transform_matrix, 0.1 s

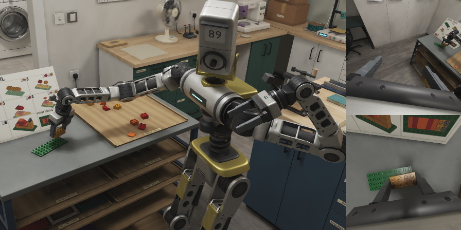R 561 -439 62, 16 -28 -95, -85 -52 1, 62. L 202 344 453, 80 -30 -52, -42 -90 -12, 110. Base. Camera 868 1095 985, -45 -76 -47, -88 48 7
right matrix: 0.498 -0.851 0.164 0.561 -0.805 -0.525 -0.277 -0.439 0.322 0.006 -0.947 0.062; gripper: 0.062
left matrix: 0.428 -0.423 0.798 0.202 -0.320 -0.897 -0.304 0.344 0.845 -0.125 -0.519 0.453; gripper: 0.110
base: 0.000 0.000 0.000

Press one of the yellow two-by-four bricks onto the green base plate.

right matrix: 0.473 -0.865 0.167 0.577 -0.818 -0.501 -0.281 -0.432 0.327 -0.004 -0.945 0.048; gripper: 0.052
left matrix: 0.428 -0.424 0.799 0.201 -0.320 -0.897 -0.305 0.344 0.845 -0.125 -0.519 0.453
